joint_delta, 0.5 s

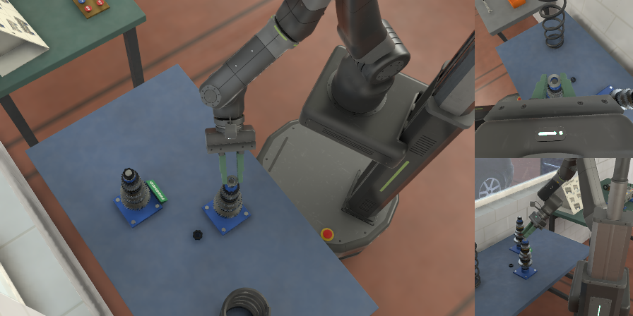R joints -52 36 99 63 49 62, 233 420 254, -41 58 -71, 82 57 0, 26. Torso joints 429. Base. Camera 85 864 1397, 13 -39 -91, -89 -46 7

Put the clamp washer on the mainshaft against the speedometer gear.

R503522501517491471487 B500500500
